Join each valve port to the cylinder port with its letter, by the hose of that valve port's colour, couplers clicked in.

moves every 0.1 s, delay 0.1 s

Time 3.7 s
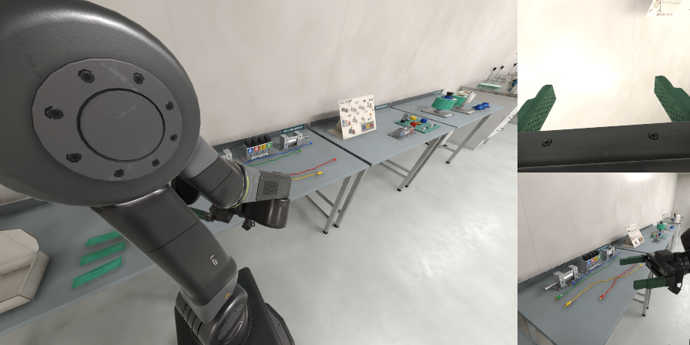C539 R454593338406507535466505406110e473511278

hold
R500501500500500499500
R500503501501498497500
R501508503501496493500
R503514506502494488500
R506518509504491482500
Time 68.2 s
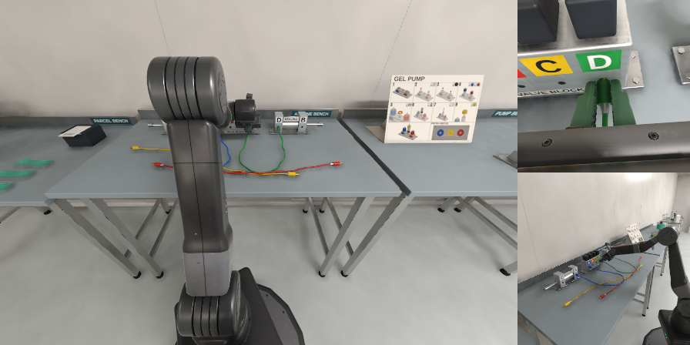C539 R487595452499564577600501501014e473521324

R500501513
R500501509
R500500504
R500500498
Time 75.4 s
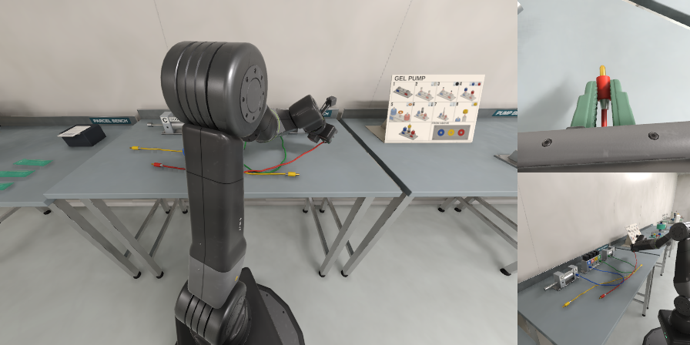C539 R569587405558567547563500422014e487516307

R490498515500481500500
R490499515500481500500
R489500515500481500500
R489501515500481500500
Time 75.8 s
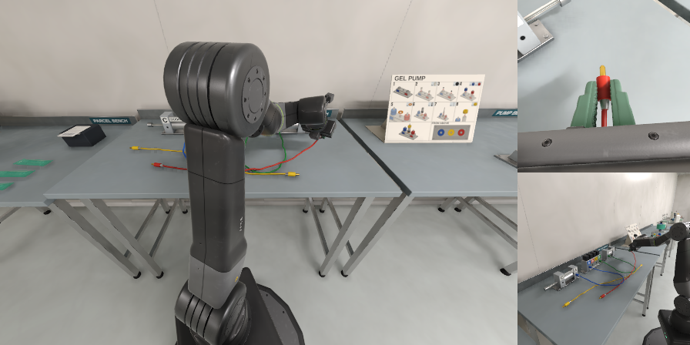C539 R564586414541566563584500446014e488516307

R488503517500481500500
R487505520500481500500
R487508522500481500500
R488511524500481500500
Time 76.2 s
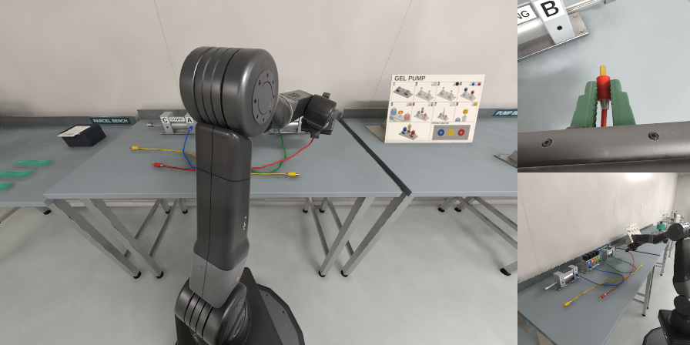C539 R560587422522566572596500471014e491518311

R489513524500483500500
R490514523500486500500
R493511517500491500500
R495507511500494500500
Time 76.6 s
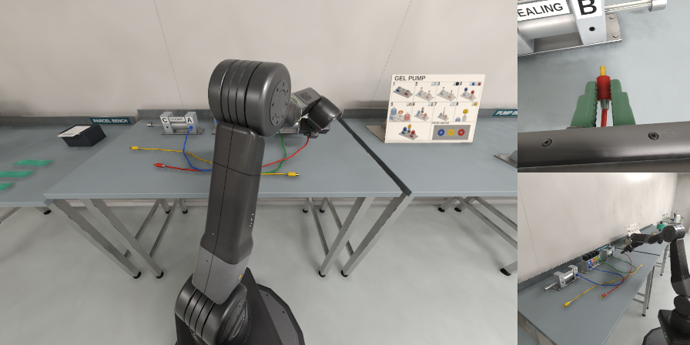C539 R555593432503566575600500495014e497522320

R497503504
hold
hold
hold
hold
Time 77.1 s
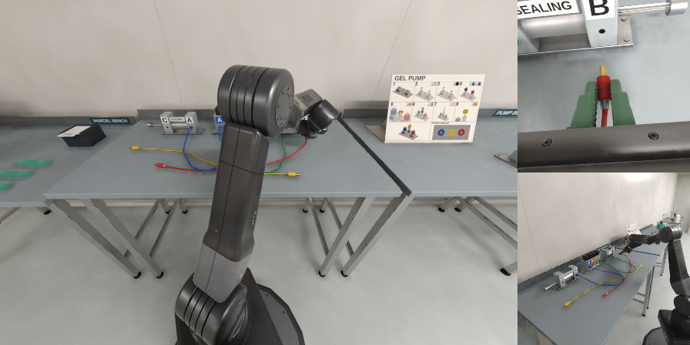C539 R554595435499566575600500501014e499524323

hold
R500498507
R500498514
R500499519
R500497520
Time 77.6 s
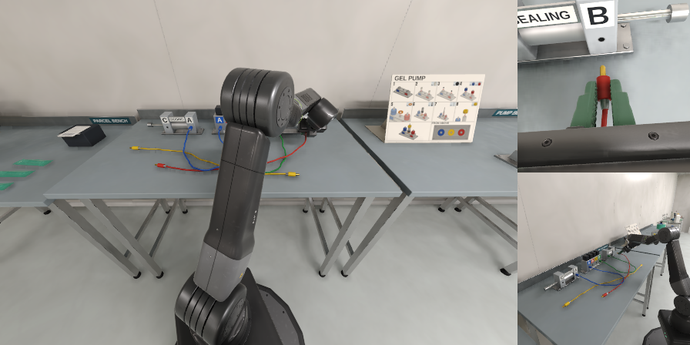C539 R554595439499567575600500500014e499525325

R500498516
R500498511
R500499508
R500499508
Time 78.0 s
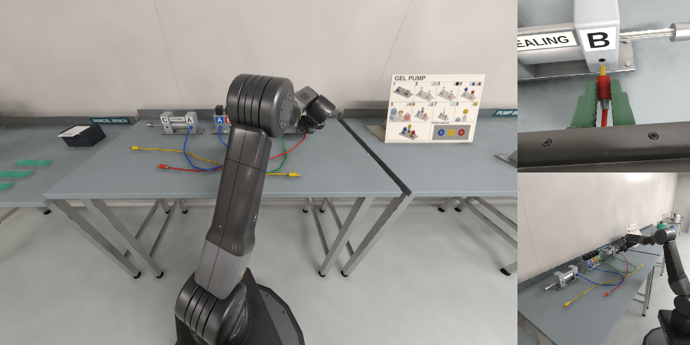C539 R554595446499567575600500500014e500528330

R499499509
R499499510
R500500511
R500500514
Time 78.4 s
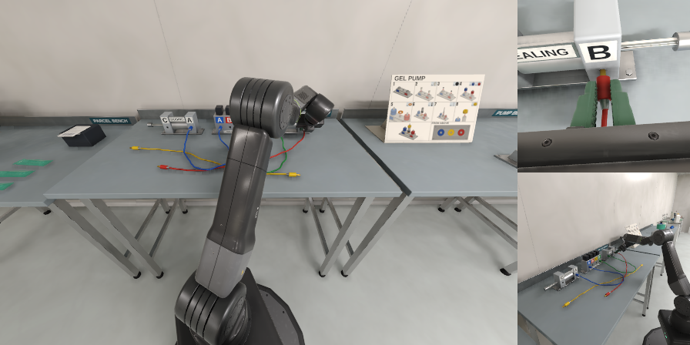C539 R554595450499567574600500501014e501530333

R500500515
R500501518
R500501517
R500501514
